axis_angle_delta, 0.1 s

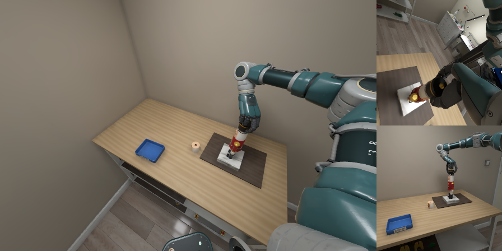R 459 -364 305, 0 0 -100, -100 5 0, 51, tips 14 12 125, 24 79 125, 7 79 125, -10 40 66, -21 39 60. Base. Camera 133 -23 712, 67 -15 -72, -22 -97 0

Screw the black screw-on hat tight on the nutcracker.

position: -0.1 0.0 0.0; rotation: 0.00 0.00 -1.00 16.2; gripper: 3.5; thumb: 0.2 1.4 -0.2; index: -0.1 -0.6 -0.1; middle: -0.1 -0.7 -0.1; ring: 0.0 0.0 -0.2; little: 0.0 0.0 -0.2
base: 0.0 0.0 0.0
